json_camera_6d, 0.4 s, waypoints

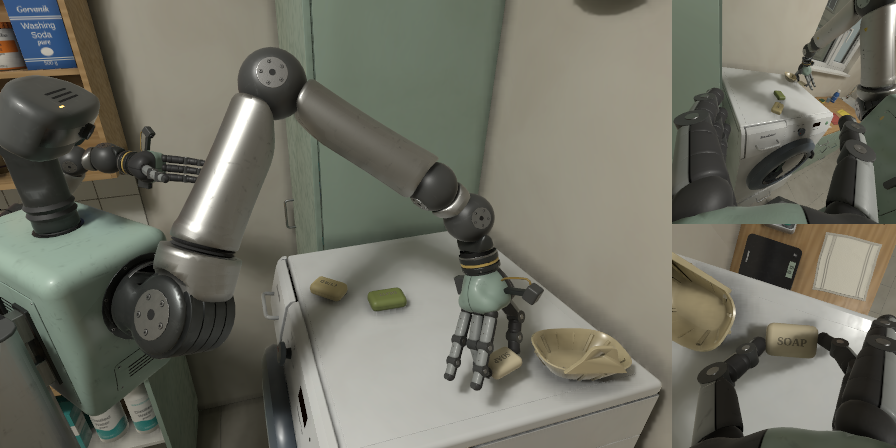R 274 212 642, 28 95 10, -81 29 -51, 58, tips 0 -30 144, 23 98 133, 0 46 147, -23 102 130. L -358 -116 932, 94 22 -26, -30 21 -93, 126, tips 0 76 145, 23 -74 147, 0 -74 147, -23 -74 147. Camera 550, -3 -89 -45
{"right": {"position": [0.274, 0.212, 0.642], "rotation": [0.522, -0.059, -0.851, -0.806, 0.292, -0.515], "gripper": 0.058, "thumb": [0.000, -0.030, 0.144], "index": [0.023, 0.098, 0.133], "middle": [0.000, 0.046, 0.147], "ring": [-0.023, 0.102, 0.130]}, "left": {"position": [-0.358, -0.116, 0.932], "rotation": [0.147, -0.954, -0.261, -0.304, 0.207, -0.930], "gripper": 0.126, "thumb": [0.000, 0.076, 0.145], "index": [0.023, -0.074, 0.147], "middle": [0.000, -0.074, 0.147], "ring": [-0.023, -0.074, 0.147]}}

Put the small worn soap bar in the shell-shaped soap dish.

{"right": {"position": [0.353, 0.171, 0.647], "rotation": [0.348, -0.005, -0.938, -0.918, 0.203, -0.342], "gripper": 0.043, "thumb": [0.000, -0.019, 0.142], "index": [0.023, 0.102, 0.130], "middle": [0.000, 0.032, 0.147], "ring": [-0.023, 0.102, 0.129]}, "left": {"position": [-0.357, -0.116, 0.932], "rotation": [0.148, -0.954, -0.261, -0.304, 0.208, -0.930], "gripper": 0.126, "thumb": [0.000, 0.076, 0.145], "index": [0.023, -0.074, 0.147], "middle": [0.000, -0.074, 0.147], "ring": [-0.023, -0.074, 0.147]}}
